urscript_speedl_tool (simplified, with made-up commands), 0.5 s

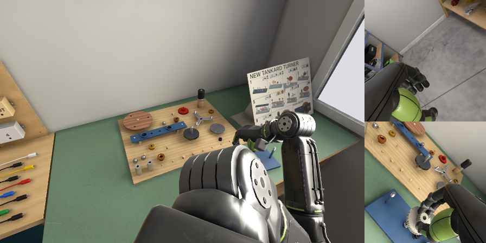R 212 488 414, 1 100 1, -57 0 82, 11, tips 15 33 124, 24 60 125, 6 60 125, -10 43 56, -22 42 51. L -374 310 -515, -1 100 0, 91 1 42, 41, tips 15 -19 124, 21 -75 125, 4 -75 125, -13 -75 121, -28 -76 109. Base. Head -70 40. Camera 594, 0 64 77, 100 0 0

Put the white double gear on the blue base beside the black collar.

right: speedl(in_tool([-0.001, 0.000, 0.018, -0.01, -0.01, 0.00]), a=5)
right: rq_move(255)
right: set_thumb([0.000, 0.000, 0.000])
right: set_index([0.000, 0.000, 0.000])
right: set_middle([0.000, 0.000, 0.000])
right: set_ring([0.000, 0.000, 0.000])
right: set_little([0.000, 0.000, 0.000])
left: speedl(in_tool([0.000, 0.000, 0.000, 0.00, 0.00, 0.00]), a=5)
left: rq_move(148)
left: set_thumb([0.000, 0.000, 0.000])
left: set_index([0.000, 0.000, 0.000])
left: set_middle([0.000, 0.000, 0.000])
left: set_ring([0.000, 0.000, 0.000])
left: set_little([0.000, 0.000, 0.000])
set_base([0.000, 0.000, 0.000])
set_head([0.00, 0.00])
